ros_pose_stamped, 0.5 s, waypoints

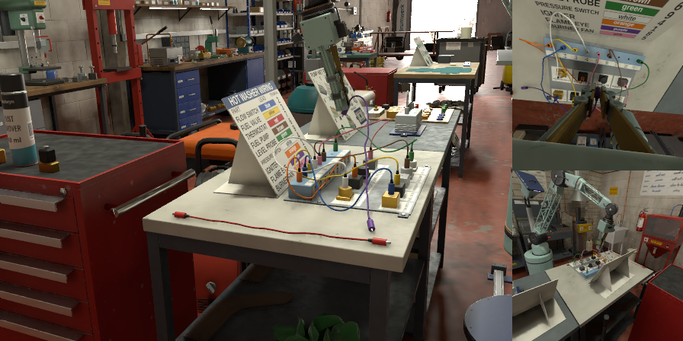R 529 -495 1095, -16 21 -97, -96 -27 10, 13. Base. Camera 1791 189 1315, -75 -59 -28, -61 79 -3
pose: {position: {x: 0.5286, y: -0.4948, z: 1.0949}, orientation: {x: -0.787, y: 0.603, z: 0.127, w: 0.033}}
gripper: {position: 0.0133}
base: {forward: 0.0000, left: 0.0000, turn_left: 0.000}

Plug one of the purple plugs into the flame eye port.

pose: {position: {x: 0.4704, y: -0.4748, z: 1.0184}, orientation: {x: -0.753, y: 0.590, z: 0.229, w: 0.182}}
gripper: {position: 0.0000}
base: {forward: -0.0001, left: -0.0001, turn_left: 0.000}
